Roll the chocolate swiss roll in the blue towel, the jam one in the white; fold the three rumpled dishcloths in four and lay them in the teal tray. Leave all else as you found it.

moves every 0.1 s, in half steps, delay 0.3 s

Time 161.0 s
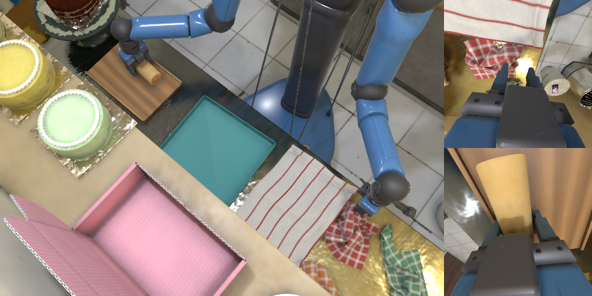C570 R410809442500600500428500431065e489749449 L596790302500600500569500573040e598750380

hold
hold
R500500500500500500497
hold
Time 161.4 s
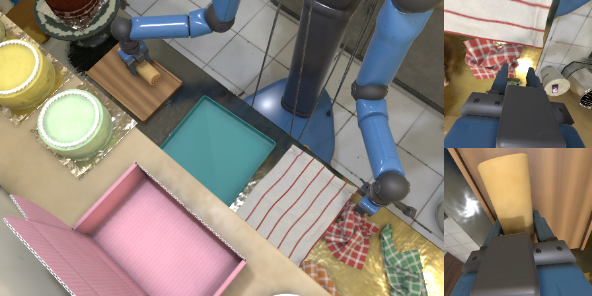C570 R410809442500600500428500431061e489749449 L596790302500600500569500573040e598750380

hold
R500500500500500500497
hold
hold
R500500500500500500497
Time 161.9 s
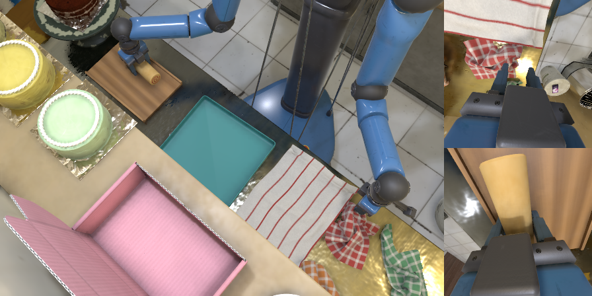C570 R410809442500600500428500431057e489749449 L596790302500600500569500573040e598750380

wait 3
R500500500500500500497
R500500500500500500496
R500500500500500500508
R500500500500500500508
hold
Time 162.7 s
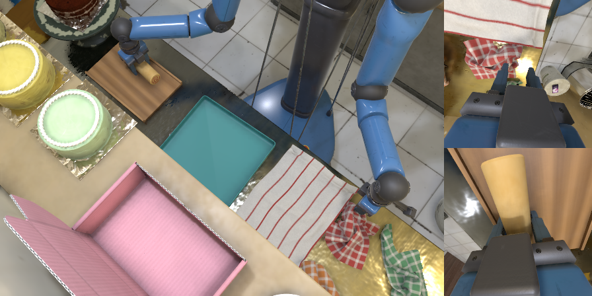C570 R410809442500600500428500431053e489749449 L596790302500600500569500573040e598750380

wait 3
R500494500
R500490500
R498484500
R500478500
R500476500
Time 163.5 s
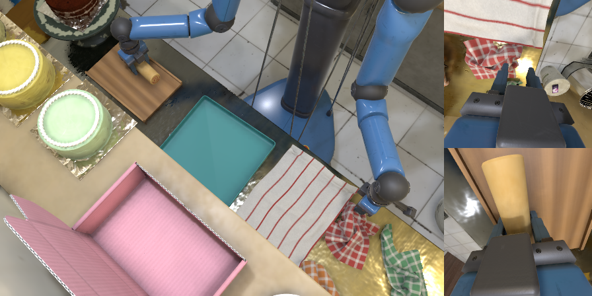C570 R410809441500600500428500431052e489749449 L596790302500600500569500573040e598750380

R500478500
R500480500
R500482500
R500484500
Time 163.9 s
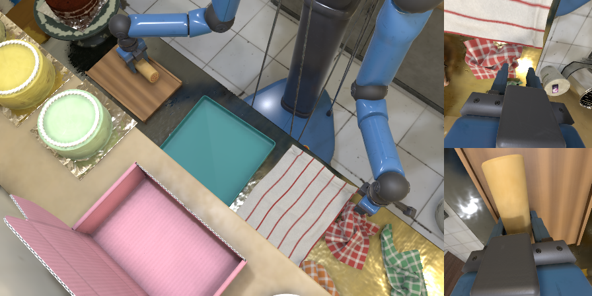C570 R409804441500600500428500431052e489749449 L596790302500600500569500573040e598750380

R500488500
hold
hold
hold
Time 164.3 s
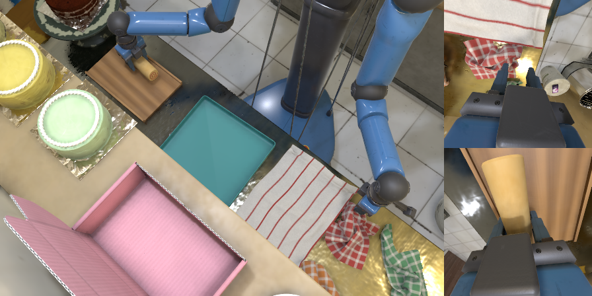C570 R409801441500600500428500431052e489749449 L596790302500600500569500573040e598750380

R508482490498500502500
R516466480498498502500
R528460470498498504500
R536462462496498504500
R542472454496498502500
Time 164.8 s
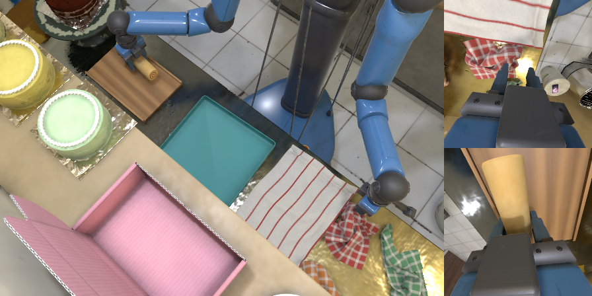C570 R410799441499600499427499431051e490749449 L596790302500600500569500573040e598750380

R546484452496498502500
R550490450
R551492446498498502500
R553494444496498502500
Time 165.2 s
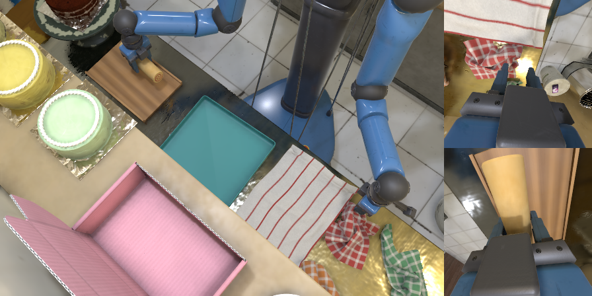C570 R417792432497600497429496430052e496750449 L596790302500600500569500573040e598750380

R555496445
R555496445496500502500
R553496446
R554498448498498500500
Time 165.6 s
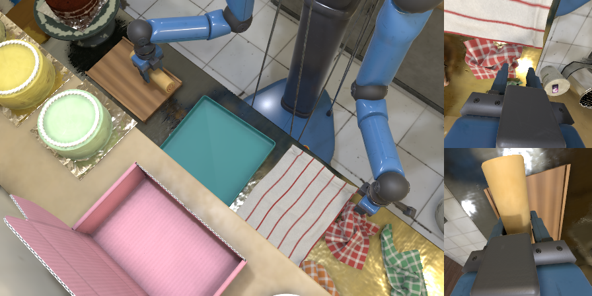C570 R428790420495600496430493429052e504751450 L596790302500600500569500573040e598750380

R554500450
R554500450
R554498450498500500500
R556500449
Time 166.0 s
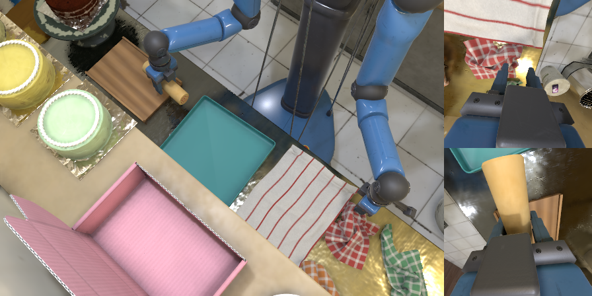C570 R441790408493600494430491429052e510751453 L596790302500600500569500573040e598750380

R556500449
R556498449498498500500
R556498449
R554500450
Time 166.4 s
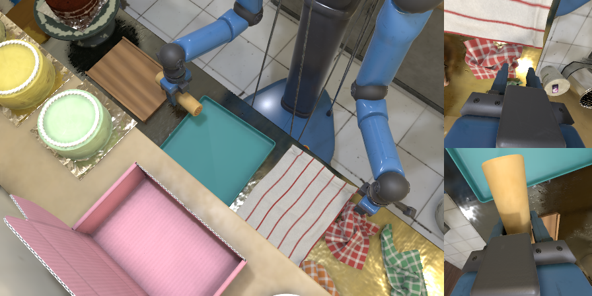C570 R453790397493600494430491429052e512751455 L596790302500600500569500573040e598750380

R554500448
R556500447
R556500449
R556500449498500500500
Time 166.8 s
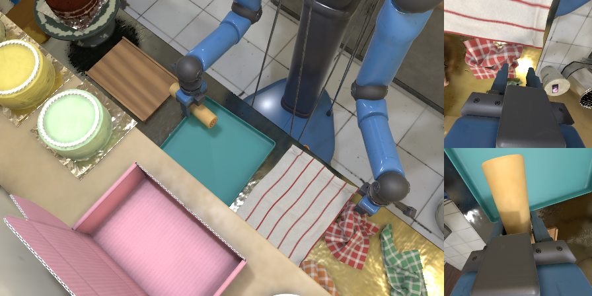C570 R465790386493599493431490428052e511751456 L596790302500600500569500573040e598750380

R556502449
R554502450
R554500448500498500500
R556500449
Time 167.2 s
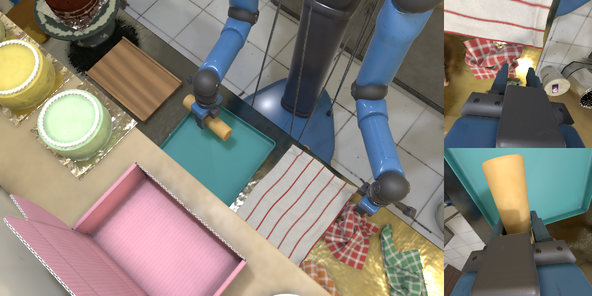C570 R477791375492599493431489428052e508751452 L596790302500600500569500573040e598750380

R556500449
R556502449498500500500
R556502451
R554502452498498500500
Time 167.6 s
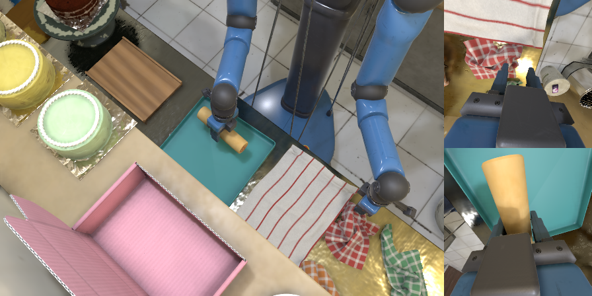C570 R489791364492599493431489428052e507751445 L596790302500600500569500573040e598750380

R554500452
R556500451
R556502451
R554502452
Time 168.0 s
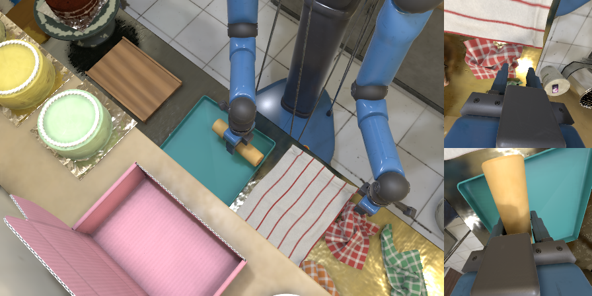C570 R501792353491599492432488428052e507750436 L596790302500600500569500573040e598750380

R554502452
R554502452
R554504454
R554508454498498500500
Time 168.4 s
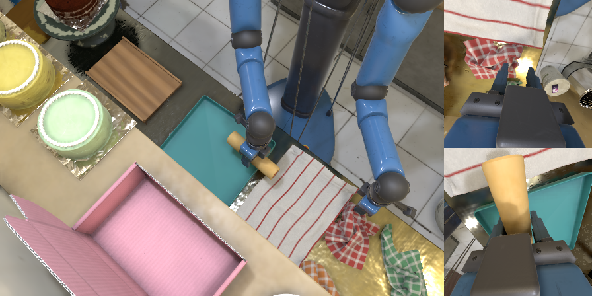C570 R514793342491599492432488428052e510747425 L596790302500600500569500573040e598750380

R554512454
R554516454
R554520454500500500500
R554522454
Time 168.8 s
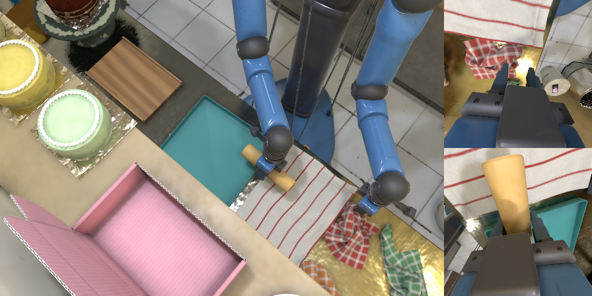C570 R525795331491599491432488427052e515743414 L596790302500600500569500573040e598750380

R554524456
R548522460
R542520464
R532514472
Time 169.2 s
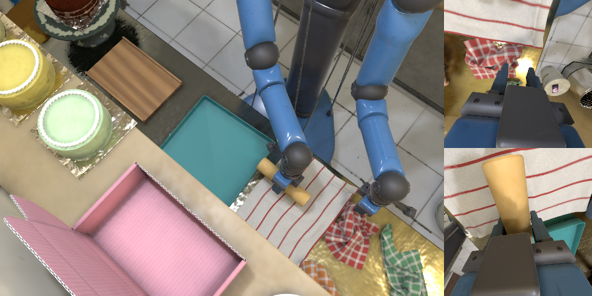C570 R537800321491599492433488427052e521736402 L596790302500600500569500573040e598750380

R524508480
R512504490
hold
hold
